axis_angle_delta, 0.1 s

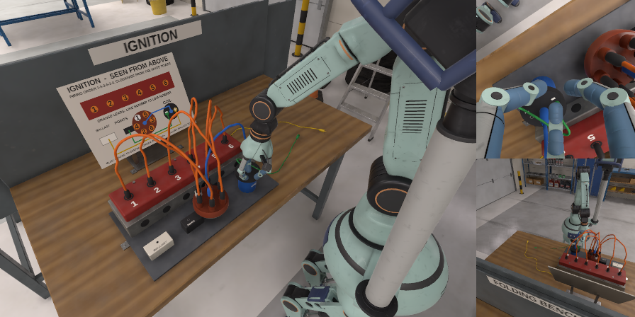R 340 94 1003, 9 11 -99, 94 33 12, 24, tips 0 -20 147, 17 10 146, -17 10 147. Base. Camera 32 579 1621, 43 -58 -69, -80 -60 1

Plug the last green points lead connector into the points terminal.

position: -0.7 0.0 0.2; rotation: 0.04 0.09 1.00 0.3; gripper: 2.7; thumb: 0.0 -0.3 0.0; index: 0.2 0.1 0.0; middle: -0.2 0.1 0.0
base: 0.0 0.0 0.0
